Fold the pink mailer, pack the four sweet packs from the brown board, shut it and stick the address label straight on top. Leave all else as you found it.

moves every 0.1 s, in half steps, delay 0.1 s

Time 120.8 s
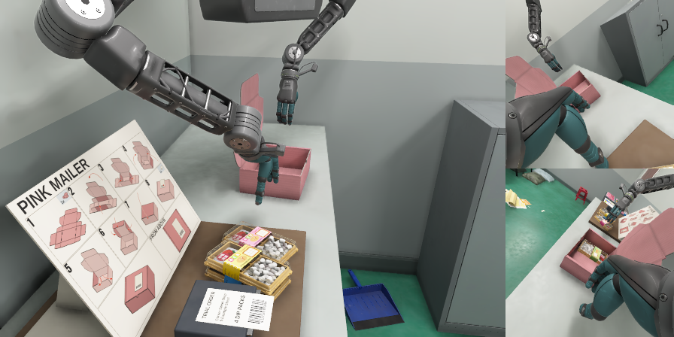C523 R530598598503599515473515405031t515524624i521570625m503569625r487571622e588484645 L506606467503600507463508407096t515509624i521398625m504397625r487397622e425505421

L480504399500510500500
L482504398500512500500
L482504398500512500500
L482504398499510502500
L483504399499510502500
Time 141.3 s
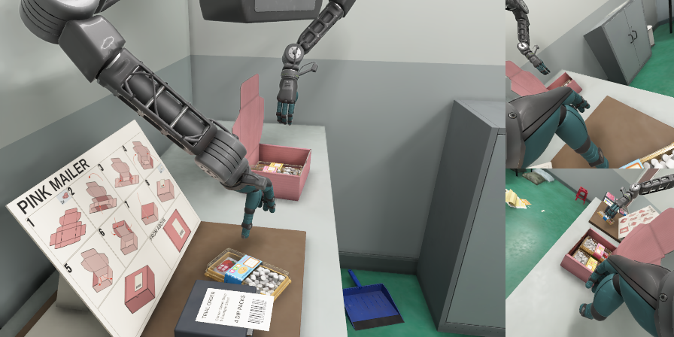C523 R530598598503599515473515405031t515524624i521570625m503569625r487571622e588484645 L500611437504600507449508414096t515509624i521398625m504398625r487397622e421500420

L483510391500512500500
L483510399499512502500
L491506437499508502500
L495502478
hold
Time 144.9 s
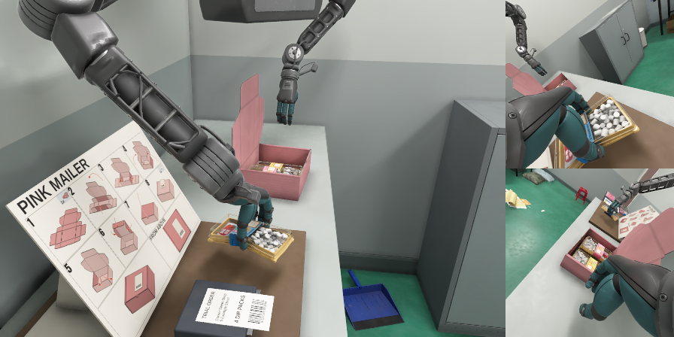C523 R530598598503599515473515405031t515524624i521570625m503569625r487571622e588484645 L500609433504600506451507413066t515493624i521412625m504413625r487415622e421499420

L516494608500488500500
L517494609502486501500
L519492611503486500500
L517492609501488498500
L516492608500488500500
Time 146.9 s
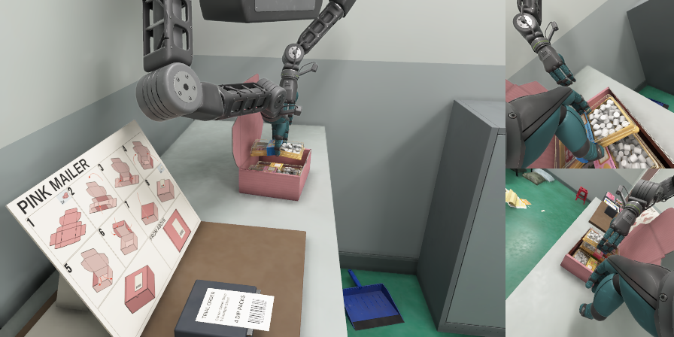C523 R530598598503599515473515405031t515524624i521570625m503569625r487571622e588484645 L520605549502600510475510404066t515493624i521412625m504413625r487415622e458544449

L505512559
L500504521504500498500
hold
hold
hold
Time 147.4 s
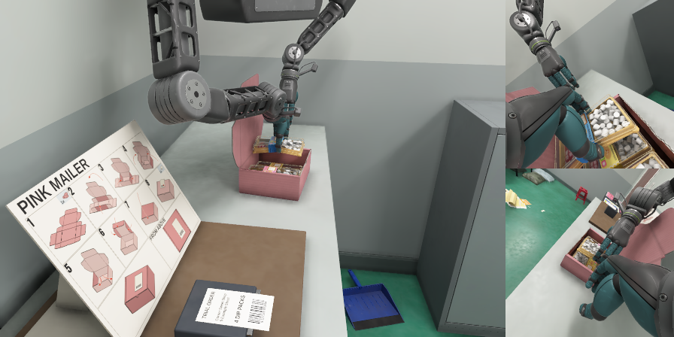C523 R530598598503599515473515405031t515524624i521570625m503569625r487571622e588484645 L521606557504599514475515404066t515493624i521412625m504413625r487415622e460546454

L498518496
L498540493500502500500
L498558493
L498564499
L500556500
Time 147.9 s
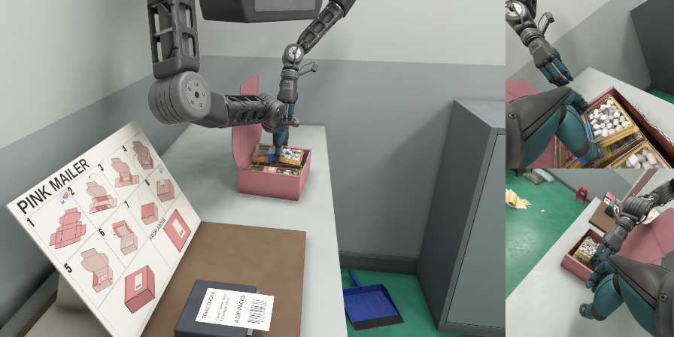C523 R530598598503599515473515405031t515524624i521570625m503569625r487571622e588484645 L520617556504599514474515405066t515493624i521412625m504413625r487415622e460547456

L500540500t500498500i500501500
L500520500t499500500i500499500m500498500r501500500
Lt500505500i500496500m500495500r501494500
Lt500507500i500494500m500493500r500490500
Lt500507500i500494500r500491500
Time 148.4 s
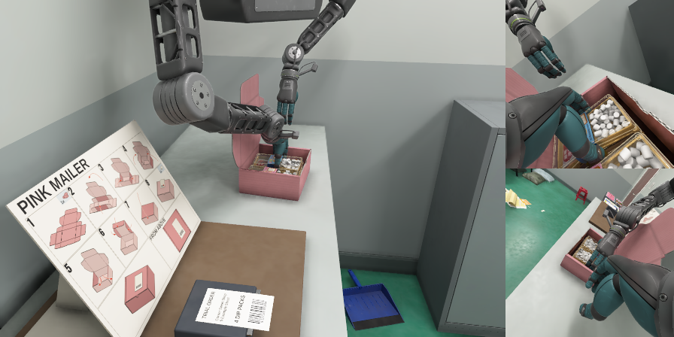C523 R530598598503599515473515405031t515524624i521570625m503569625r487571622e588484645 L520623556504599514474515405075t515498624i521408626m504408626r488409622e462547457

Li500497500m500497500
Lt500503500
Lt500502500
hold
hold
hold
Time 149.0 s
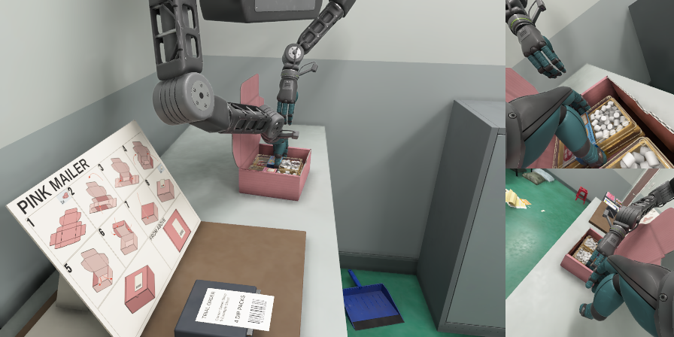C523 R530598598503599515473515405031t515524624i521570625m503569625r487571622e588484645 L520623556504599514474515405083t515503624i521405626m504405626r488404622e461547457

L501470498t500499500
L500438497e483496486
L500424497
L498432499t500499500
L501456498
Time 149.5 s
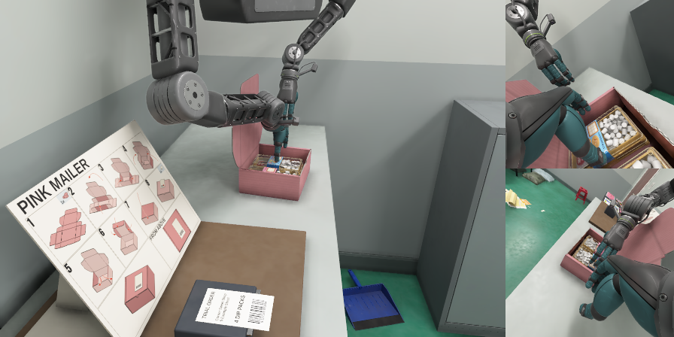C523 R530598598503599515473515405031t515524624i521570625m503569625r487571622e588484645 L520609556504599514474515405082t515502624i521405626m504405626r488404622e459546454

hold
L500500500
hold
hold
hold
R500496500 L500496500
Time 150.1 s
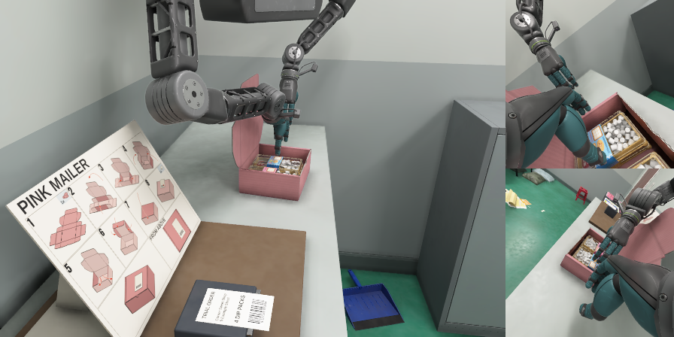C523 R530598598503599515473515405031t515524624i521570625m503569625r487571622e588484645 L520607555504599514474515405081t515501624i521405626m504405626r488404622e459546453

R500486500e500486500 L500486500e499486502
R500472500e503474497 L500472500e499470502
R500458500e500458500 L500458500e499460502
R501448498e491444511 L500448500e498458499
R500448500e489444509 L499448502e500458497
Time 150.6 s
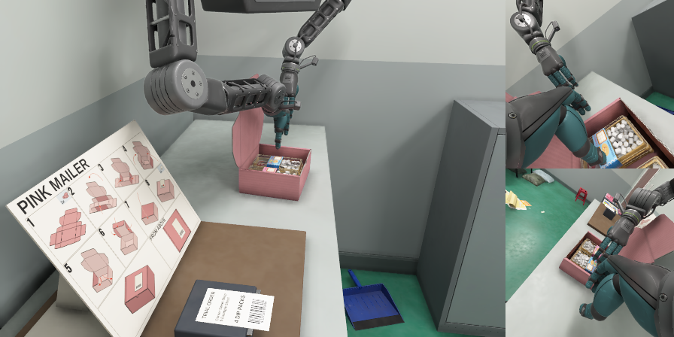C523 R530589598503599515473515405031t515524624i521570625m503569625r487571622e586474646 L520598555504599514474515405081t515501624i521405626m504405626r488404622e458538453

R500456500e497454503 L499456502e500458500
R500460500e501460498 L500462500e500458500
R499462502e503462497 L500462500e500458500
R502460501e500460500 L500458500e500458500
R500458500e500458500 L500458500e500458500
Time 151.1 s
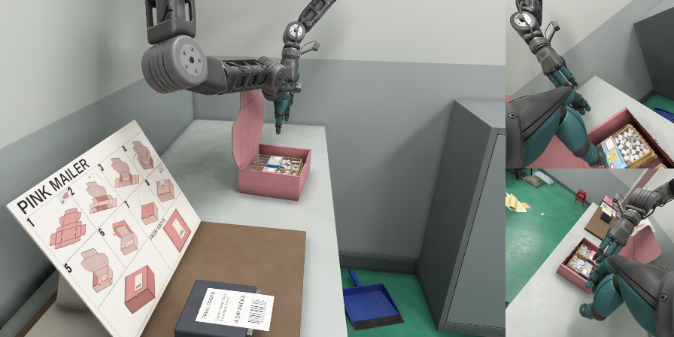C523 R530578598503599515473515405031t515524624i521570625m503569625r487571622e586463647 L520587556504599514474515405081t515501624i521405626m504405626r488404622e459527453

R501458498e501458498 L500458500e500458500
R501460498e503460497 L500460500e500458500
R500466500e508468491 L500466500e502458501
R499478502e514484486 L500478500e500466503
hold
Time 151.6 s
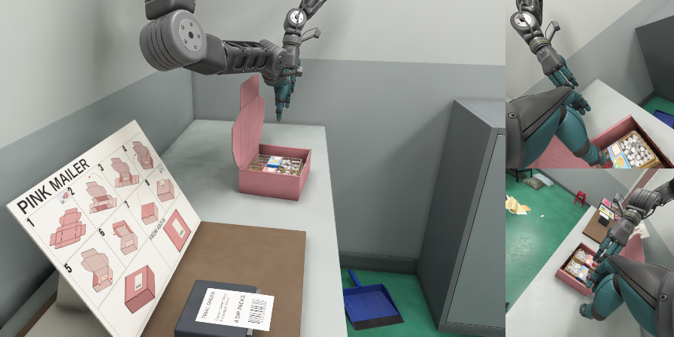C523 R530569598503599515473515405031t515524624i521570625m503569625r487571622e588454645 L520577556504599514474515405081t515501624i521405626m504405626r488404622e459516453

hold
hold
hold
hold
B499502500
B494510500
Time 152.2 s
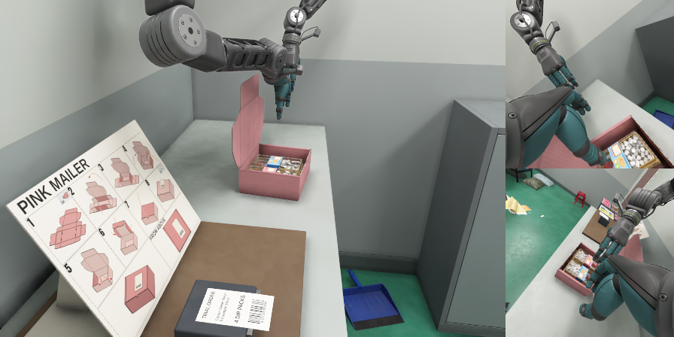C523 R530569598503599515473515405031t515524624i521570625m503569625r487571622e588454645 L520577556504599514474515405081t515501624i521405626m504405626r488404622e458516453

B487520500
B484524500
B488518500
hold
hold
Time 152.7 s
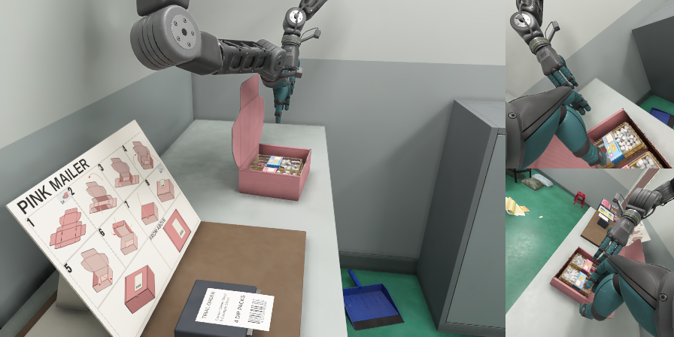C523 R529569587503599515473515405031t515524624i521570625m503569625r487571622e586454634 L519577544504599514474515405081t515501624i521405626m504405626r488404622e457516443

hold
hold
hold
hold
L500500497
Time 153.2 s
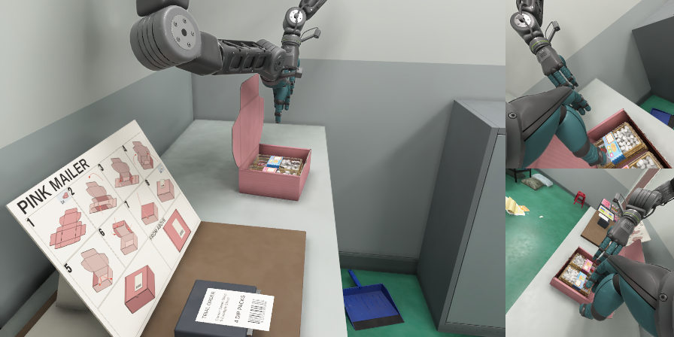C523 R529569588503599515473515405031t515524624i521570625m503569625r487571622e586454635 L519577546504599514474515405081t515501624i521405626m504405626r488404622e457516443

L495502485497504500500e495494490
L484506463493510502500e486486473
L471508439489516504500e478476458
L464504419488522505500e470466443
L457498408488528505500e462456436
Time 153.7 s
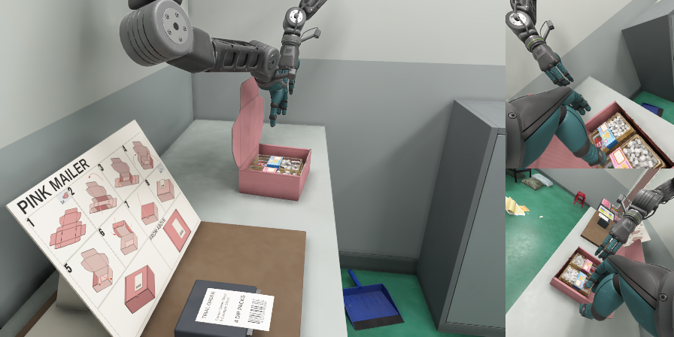C523 R529569588503599515473515405031t515524624i521570625m503569625r487571622e586454635 L513578533503600507463507407081t515501624i521405626m504405626r488404622e453511435

L455490404488532505500e458450435
L457480408492534504500e455444438
L462474418496534502500e454444446
L469472432499530502500e460450458
L476474451499524502500e468460470
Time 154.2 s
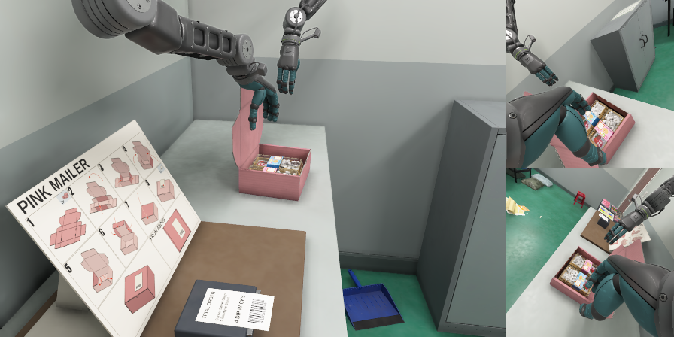C523 R529569588503599515473515405031t515524624i521570625m503569625r487571622e586454635 L503573510501600501437501422081t515501624i521405626m504405626r488404622e441497420

L485480469500516500500e479472482
L492490485500508500500e489486491
L498498496
hold
hold
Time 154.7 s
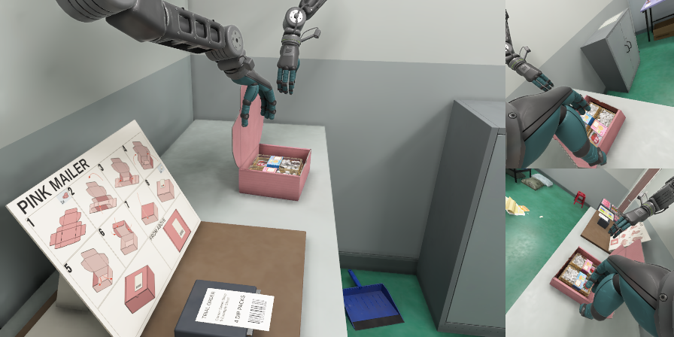C523 R529569588503599515473515405031t515524624i521570625m503569625r487571622e586454635 L501571506501600500432501427081t515501624i521405626m504405626r488404622e438493417

hold
R494504500497486500500t500495500i500505500m501506500r500505500 Lt500488500i500511500m500512500r500511500
R489506501493474499500
R484506500490468499500 Lt500488500i500511500m500512500r500511500
R486506501490466499500 Lt500489500i500511500m500511500r500511500
R485506503490466499500 Lt500491500i500504500m500505500r500506500
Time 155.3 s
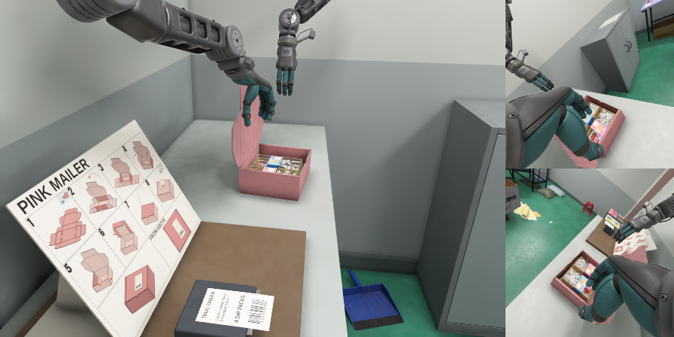C523 R526570588501599510491510401041t515519624i521575625m504575625r487576622e590464629 L501571506500600500432501427057t515489624i521417626m504418626r488416622e438493417

R486506501490468499500 Lt500497500i500505500m500505500r500505500
R486506501490468499500 Lt500498500i500503500r500503500
R483506501490468499500 L499500502500502500500
R473500501493468499500 L485496508500514500500t500492499i500506499m500503499
R465494501498470499500 L470492517500526500500t500498500i500503500m500501500
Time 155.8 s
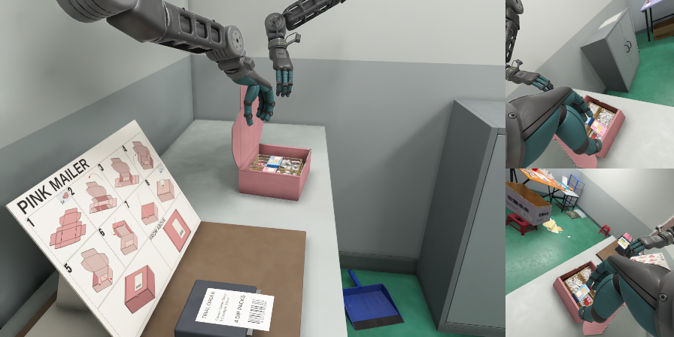C523 R522571588499600501521501402041t515519624i521575625m504575625r487576622e588479623 L501571506500600500430500428043t515482624i521424626m504425626r488424622e436494418

R459490502501470498500 L463492521500532497500i500499500
R459490499501470498500 L465492520500532497500t500503500i500498500m500499500
R459490499498468499500 L463492521498532499500
R459490499498468499500 L463490521498532499500t500501500
R460490500501470498500 L465490523500532497500
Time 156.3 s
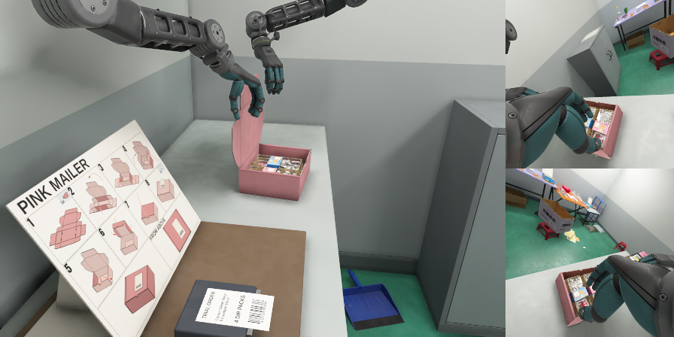C523 R512569588500600500549500413041t515519624i521575625m504575625r487576622e577494621 L491568511501600500413501451041t515481624i521425625m504425625r488424622e422499429

R462490499501472498500 L468492520500530497500
R476494501500482500500 L480494512500518500500
L493498505500506500500
hold
hold
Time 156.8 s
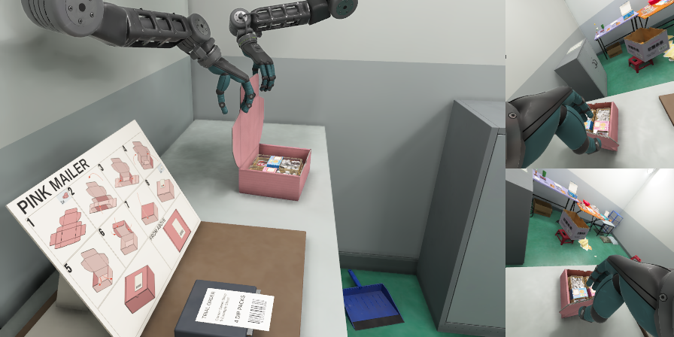C523 R505567588501600500562500422041t515519624i521575625m504575625r487576622e571499621 L486567515502600500406502467041t515481624i521425625m504425625r488424622e417501434

hold
hold
R501500498
hold
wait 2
R500530500 L500530500
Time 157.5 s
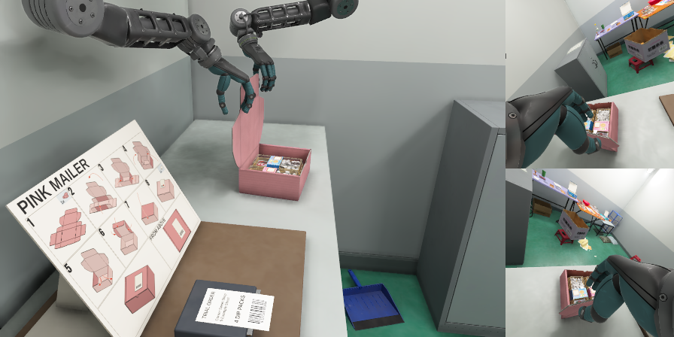C523 R506567588501600500562500422041t515519624i521575625m504575625r487576622e571499621 L486567515502600500406502467041t515481624i521425625m504425625r488424622e417501434

R500560500 L500560500
R501574498 L498572499
R501568498500504500500t500506500i500496500m500495500r500495500 L499566502502498501500t500495500i500504500m500505500r500506500
R504542498499512502500 L504542501502488501500
R511514496500520503500i500496500m500495500r500495500 L510516498500480503500t500495500i500504500m500505500r500506500
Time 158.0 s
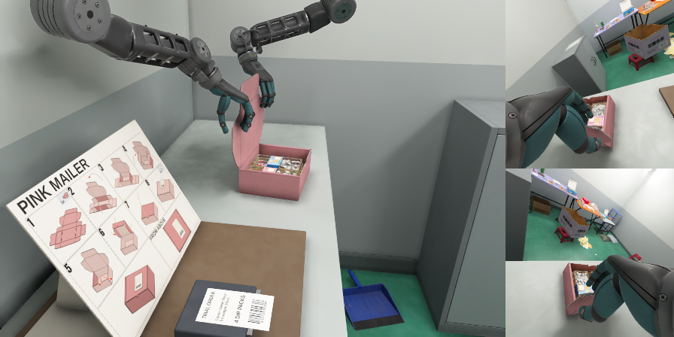C523 R506583588501600500559499419034t515523624i521572625m504572625r487573622e569503617 L486582515502600500407502464035t515478624i521428625m504429625r488428622e420504436

R514500496502526501500t500504500i500496500m500495500r500495500 L511502496500476503500t500496500i500504500m500505500r500506500
R512498495502528501500t500504500i500496500m500495500r500495500 L513498498500476500500t500496500i500504500m500505500r500506500
R512500492500530500500t500499500i500496500m500495500r500499500 L514498499500474500500t500501500i500504500m500505500r500506499
R516500490500532500500i500496500m500495500 L516500500502472501500i500504500m500505500r500501499
R517500486499534502500i500496500m499495500e537478487 L519500503502470501500i500504500m500505500
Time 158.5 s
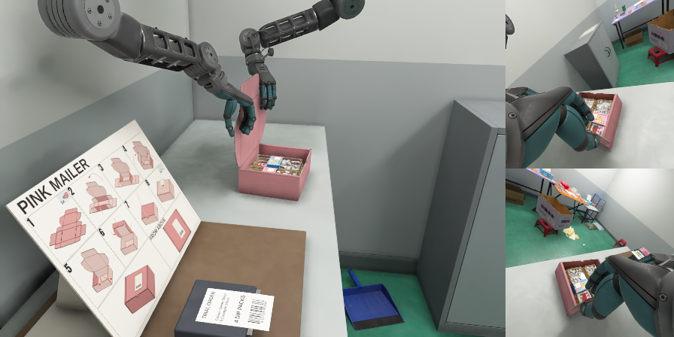C523 R509583586500600501536501407028t514523624i521567625m505565625r487570622e577498616 L489582515501600500418501443028t514478625i521434625m504436625r487433622e427502430

R517500483499534502500i500496500m499495500 L520498504500468500500i500504500m500505500
R516500482500536500500i500496500m500495500 L522498505500468500500i500504500m500505500
R514500480500536500500i500496500m500495500 L522498508500468500500i500504500m500505500
R512500476500536500500i500496500m500495500 L522498511502466501500i500505500m500505500
R511500472500538500500i500496500m500495500r500501500 L521498515502466501500i500505500m500505500
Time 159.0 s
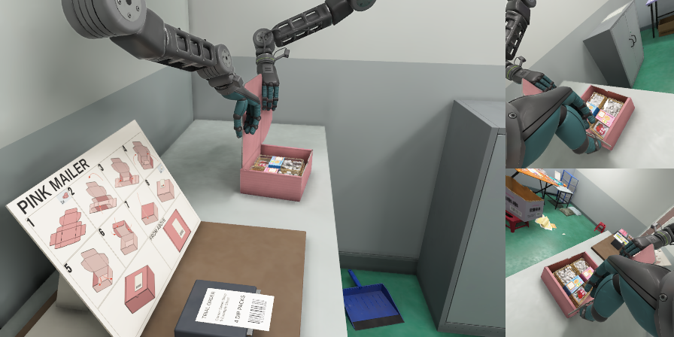C523 R513583582500600501504501400024t513520625i521561625m504557625r487569622e586492613 L495582516501600500438500421026t515483625i521440625m504443625r488433621e442500423

R507500470500538500500i500496500m500495500 L520498520500466500500i500505500m500505500
R506500468500536500500i500496500m500495500 L517498523500466500500i500505500m500505500
R503502466502532501500i500495500 L517500523502468501500i500505500m500503500
R499502465502530504500i500495500 L517500523502468501500i500505500
R496502465500530506500i500495500 L515500526500470503500t500486498i500503498m500501499r500501500
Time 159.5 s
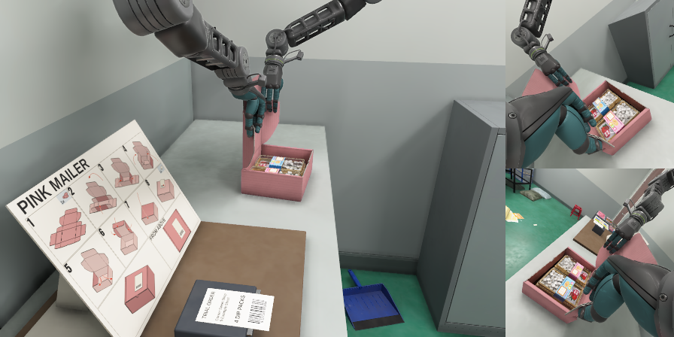C523 R515583575498600501472501404019t515518625i521554625m504551626r487570622e593487608 L499582520501600501465501406020t516484625i521447626m504449625r488433621e463497420

R496502471500528506500t500510499i500499499m500498499r500499500 L512500526502472504500t501479496i500506497m500503498r500502500
R497502482500518503500t501517497i500496497m500496498r500498499 L509500529503472505500t501474494i499507496m500505497
R498500490t502523495i499493496m501495497r500497499 L511500528502474504500r500502499
Rt502520495i499493497m501496498r500497499 L507500519500484503500t501485496i499506498m501506498r500502499
Rt502516495i500493498m501495498 Li500506498m501507497
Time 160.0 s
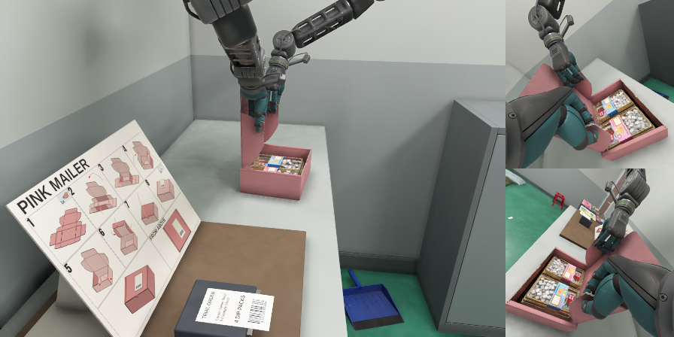C523 R514583571497600502459500409000t515533623i520547622m504547624r488568621e596486604 L502583526498600501487501401000t516467623i520454623m504452624r488436621e485492423

R498500499m500494498 Lt500490498i500506499m501507498
Ri500493498m500493498r500499500 L500500500t500491498i500504499m500505498
Rt501514496 Lt499492498i500503499r500500501
Rt501515495i499493497 Lt500489496i500503498
Rt502517495i499493498 Lt500490497i500502499m500504498
R503502500500500503500r500499500 L503502503500498503500t500488497i500504499m500505498r500501500
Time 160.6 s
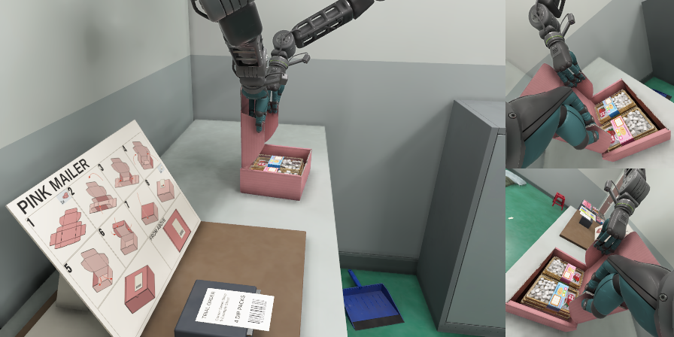C523 R514583571496600502460500409000t515532623i521545623m504546625r488566621e596486604 L502583526497600501487501401000t516469623i520455623m504454624r488436621e485491423

R516510493504500514500 L519508506504498514500r500502500
R534516487508498525500 L536514510508498525500e596456535
R537516487508498525500 L540514505508498525500t500487497i499506498e594452541
R526514491506500521500 L530512499506500521500t500485495i499507497r500502499e568462534
R519514493504500520500 L524514494503500518500t500483494i499508496m501504498e536480523
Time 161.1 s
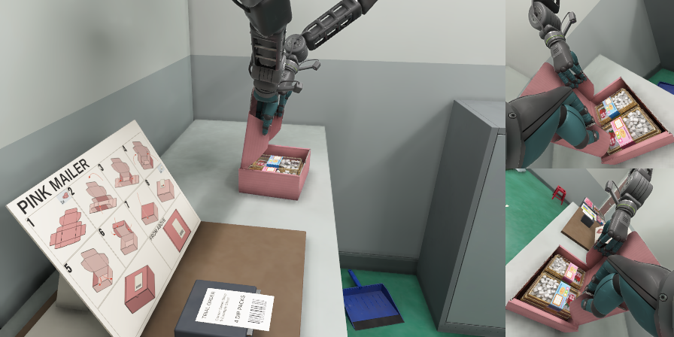C523 R519586569481598506461498408000t515532624i521545624m504545624r488565621e600479605 L507585527482598505488503401000t516469624i521456624m504455624r488438621e503482431

R522516493504500520500 L526516494503500518500t500481494e509502511
R522516495504500520500 L525516495506502521500i498508496e483524501
R524518494506500521500e505494497 L522518495507502522500e464542499
R524522494507498522500e518500460 L522520495507500522500t499482494e456552502
R525528492507498522500 L524524494506500524500e459556515
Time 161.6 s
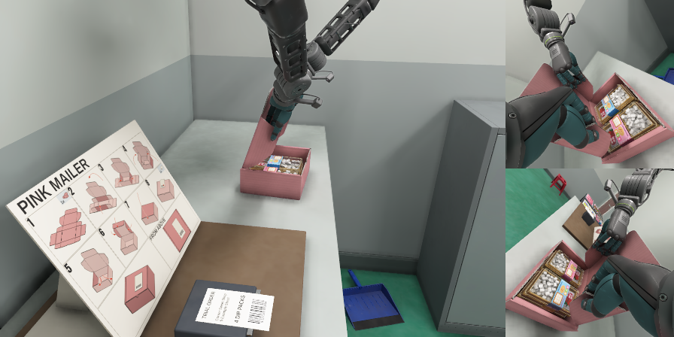C523 R525590568464592511461496408000t515532624i521545624m504545624r488565621e602476604 L513590525464593509487505401000t517468624i522455624m504455624r488439621e499489432

R525530492508500525500t501518494i499493497r500499500e531512387 L525526492506500526500e467556527
R526532491508500531500e522518369 L525530492508500531500e476554540
R528536492508500533500e505526370 L526534491510500532500e493548554
R529544496508500531500e488538390 L528542489508500531500e506540568
R530552499508500528500 L530550486506500526500e512540581
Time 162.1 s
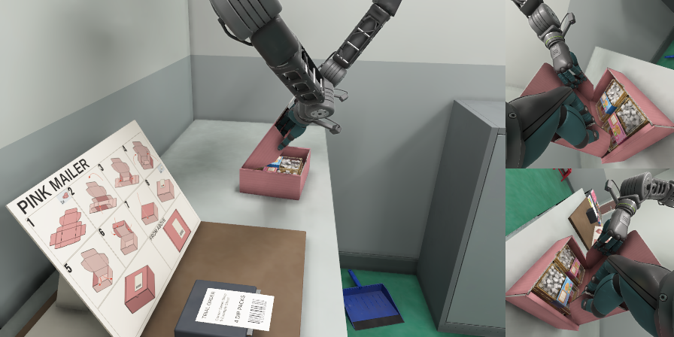C523 R532598566442580517463493407000t515532624i522544624m504545624r488564621e605481574 L519597523441579516486509401000t516468624i522455624m504455625r488439621e495503444

R524546499506500524500 L520544488504500520500e509534576
R511524499 L509522492501500511500
Lt500486495
L501502498498500499500t499489497i498507497m500504498
hold
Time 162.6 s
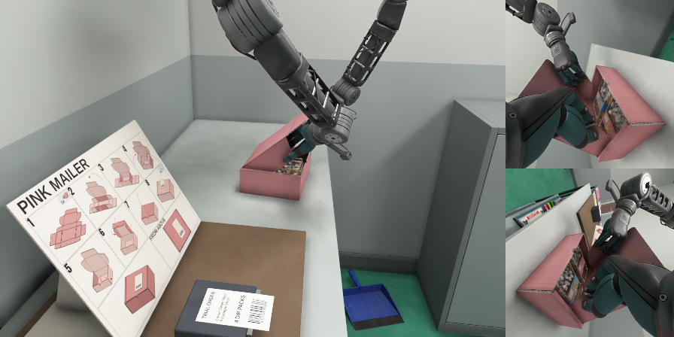C523 R536605566432571520464492407000t514532624i522544623m504546625r488564621e601487566 L523604522432571518484510402000t516468624i521455624m504455625r488439621e496507455

Rt503518494m501494497
Lt500488496i500506497
hold
Rt503518494i497493497 Lt500493498i500502499m500502499
Lt500499500i499500500m500499500
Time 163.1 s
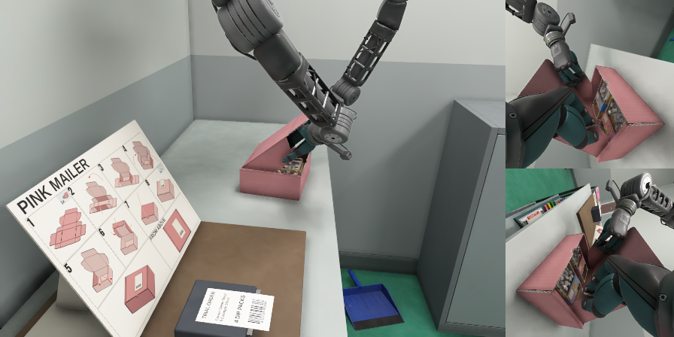C523 R536605566432571520464492407000t515532624i522544623m505546625r488564621e601487566 L523604522432571518484510402000t515470624i521457623m504455625r488439621e496507454

Lt500502500i499498501m500498500r500498500
Rt504518494i501494497 Lt500504500i499496501m500496500r500496500
Lt500508499i499488501m500486500r500490500
Lt500508499i500482501r500492501
Lt500505500i501484501m500486501r500497501
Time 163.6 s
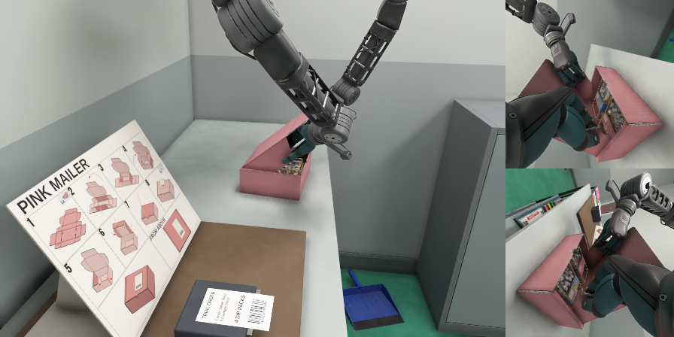C523 R535605566432571520464492407000t515532624i521545623m505546625r488564621e601487567 L523604522432571518484510402014t515477624i520450625m503446624r488433621e496507454

Lt500500501i501489501r500504501
L508492494499502502500t500494501
L523474483496506502500t500491500r500503500
L535460472493508502500
L537454469493508502500
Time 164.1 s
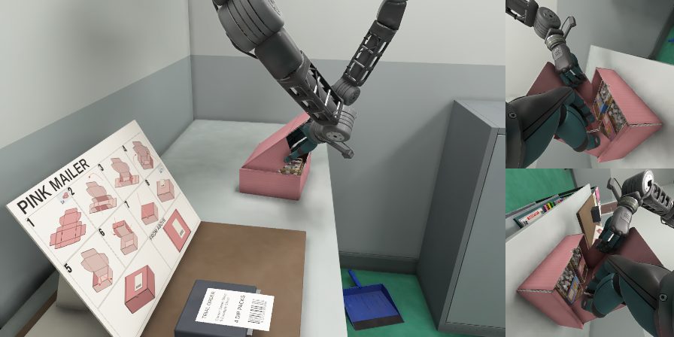C523 R535605566432571520464492407000t515532624i521545623m505546625r488564621e601487567 L526600519432571518482508402023t515474625i521436626m503436626r488435622e497504450

L526462457494506500500
L504478424
L483486412495502496500t500510500i500489500m501489500r500489500
L478478434491506489500t500522500i500477500m501477500r500482500e455474423
L481468463486508480500t500532500i500467500m500470500r500472501e448470422
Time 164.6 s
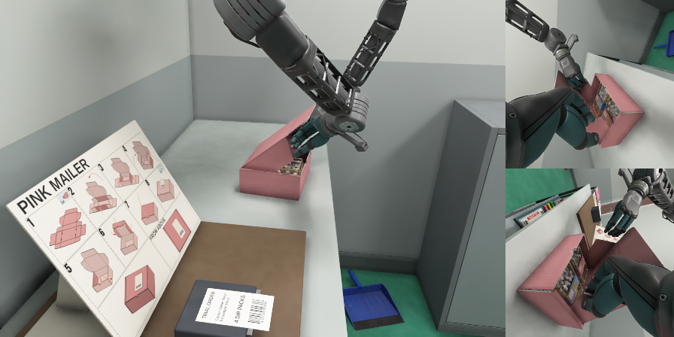C523 R535605566432571520464492407000t515532624i521545623m505546625r488564621e601487567 L528593503434573517477502403031t515476624i521430626m504430626r488430622e492497434

L481460482482510472500t500529499i500471499m500468499r500469500e443468425
L482456490481510470500t500521498e437472436
L482454493479512469500t500511498i500491498r500487499e433480449
L484454494479512469500r500495499e430486459
L481454494482510469500m500499500e427494469
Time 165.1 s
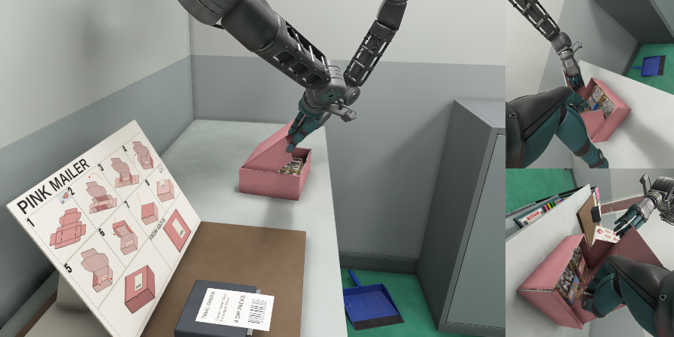C523 R535605566432571520464492407000t515532624i521545623m505546625r488564621e601487567 L524583498457590508467493406096t515512623i521395625m504394625r487394622e475491418

R500502500 L481456494482510469500e430498477
L481458494479510469500e439496482
L484458494478510468500
L483460496479512469500
L487468510481514476500
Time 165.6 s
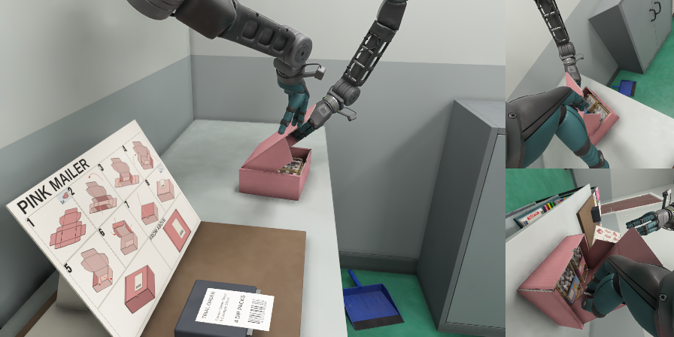C523 R535605566432571520464492407000t515532624i521545623m505546625r488564621e601487567 L521571496485599493455487412096t515512623i521394624m504394625r487393621e458490414

L499484541484520491500
Rt502510497i499496498m500496498 L511494570486528504500
Rt500501500i500499500m500499500 L515498581488530508500
Rt500498500i500502500m500502500r500502500 L515500581489530509500
Rt500496500i501504500m500504500r500504500 L517502582491528508500
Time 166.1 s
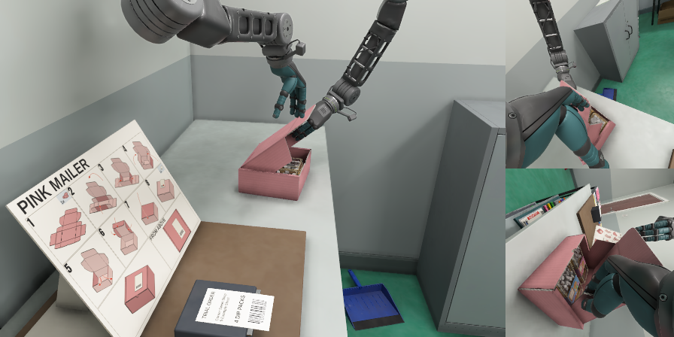C523 R536605566432571520464492407000t514530624i521545624m505546625r488564621e601487567 L522567510485597483436477426096t515512623i521394624m504394625r487393621e466505429

Rt501492500i501514501m500515501r500510500 L517502588491528508500
Rt501492500i501516502m500514500r500507501 L519502589492528509500
R509490502501498498500t500497500i500515501m500514500r500502501 L522502592494526510500
R527472502504496498500t500503501i499508501m500507500r500495501 L523504590494526510500
R540462502507494498500t500507500i499504500r500492500 L519504574494520508500
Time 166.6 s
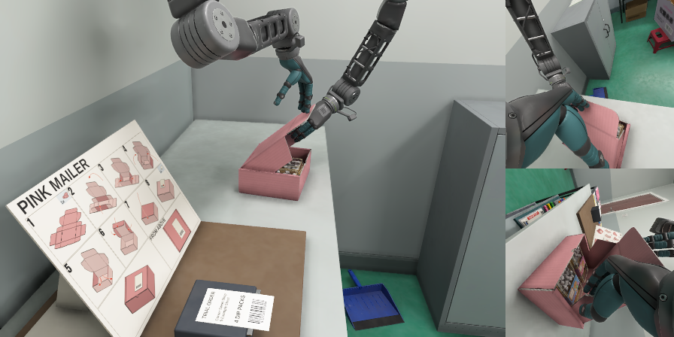C523 R537603567433571520465493407024t515523624i521561625m505563625r488572622e603484567 L526568533472594481422466447096t515512623i521395624m504394625r487393621e479517456

R537462503507494501500i500502500r500494500e527452530 L510502537496510505500i501499500
R527466502506494502500e523454596 L501500508
R530474523504496498500t500501500i500501500e513460621
R536486559e502472591
R533498575495500496500e496488557
